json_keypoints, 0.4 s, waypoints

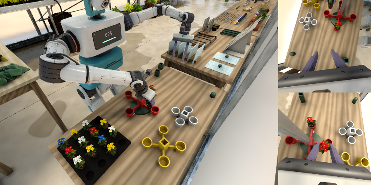R 479 -29 143, 2 45 -89, 100 -7 -1, 42. L 442 343 240, 11 -32 -94, -94 -34 0, 58. Base. Camera 787 -501 749, -46 56 -69, 77 64 0
{"right": {"points": [476.6, -83.1, 249.8, 448.2, -26.8, 143.0, 510.5, -31.1, 142.4]}, "left": {"points": [428.7, 381.6, 352.6, 405.9, 329.9, 239.8, 478.9, 356.5, 239.6]}, "base": [0.0, 0.0, 0.000]}

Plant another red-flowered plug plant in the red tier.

{"right": {"points": [490.5, -55.6, 249.2, 474.9, 5.4, 142.5, 534.5, -10.4, 142.6]}, "left": {"points": [428.6, 381.8, 352.5, 405.8, 329.9, 239.8, 478.8, 356.5, 239.6]}, "base": [-0.2, 0.0, 0.000]}
